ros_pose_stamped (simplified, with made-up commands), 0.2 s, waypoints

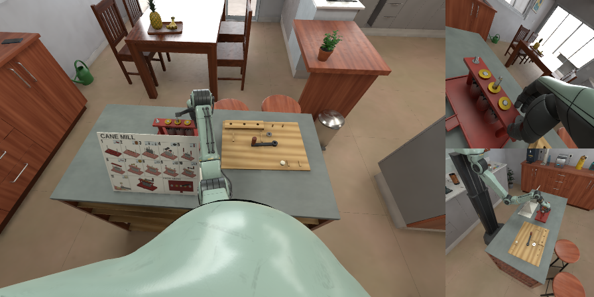R 702 268 158, 0 0 -100, 87 50 0, 37, tips 23 26 149, 31 82 150, 8 83 150, -13 48 79. Base. Head 11 56. Camera 99 13 849, 55 11 -83, 19 -98 0
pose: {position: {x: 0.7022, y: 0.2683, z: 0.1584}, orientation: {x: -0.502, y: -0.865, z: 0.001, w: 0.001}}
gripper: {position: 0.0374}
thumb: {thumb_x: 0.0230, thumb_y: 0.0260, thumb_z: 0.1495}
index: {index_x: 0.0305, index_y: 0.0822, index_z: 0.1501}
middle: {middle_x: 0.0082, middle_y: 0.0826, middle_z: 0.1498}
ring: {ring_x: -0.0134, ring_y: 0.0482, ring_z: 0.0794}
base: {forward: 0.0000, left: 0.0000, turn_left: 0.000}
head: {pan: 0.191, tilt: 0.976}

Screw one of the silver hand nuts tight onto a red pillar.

pose: {position: {x: 0.7068, y: 0.2764, z: 0.1582}, orientation: {x: -0.501, y: -0.865, z: 0.000, w: 0.000}}
gripper: {position: 0.0235}
thumb: {thumb_x: 0.0226, thumb_y: 0.0401, thumb_z: 0.1464}
index: {index_x: 0.0303, index_y: 0.0822, index_z: 0.1501}
middle: {middle_x: 0.0082, middle_y: 0.0827, middle_z: 0.1497}
ring: {ring_x: -0.0134, ring_y: 0.0484, ring_z: 0.0790}
